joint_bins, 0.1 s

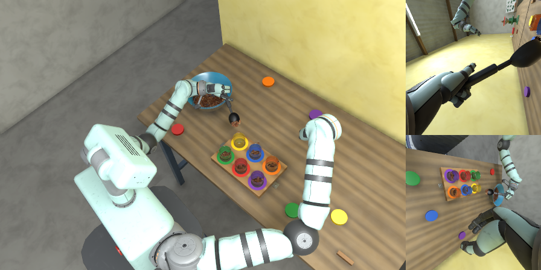R joints 82 54 -41 77 120 -104 -50, 618 -215 328, 61 -20 -77, -23 88 -41, 26, tips 13 20 104, 17 59 105, 4 59 105. L joints 34 18 15 85 102 -64 -77, 637 223 195, 82 -32 -47, -10 73 -68, 0, tips 55 -80 66, 19 -34 51, 4 -35 46. Torso joints 266. Base. Camera 58 -500 1292, 26 49 -83, 76 -63 -13

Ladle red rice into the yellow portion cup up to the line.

128 128 128 128 128 128 128 82 128 128 128 128 128 128 128 128 128 129 127 120 134 121 126 128 0 128 128 128 128 128 128 128 128 128 128 128 128 128
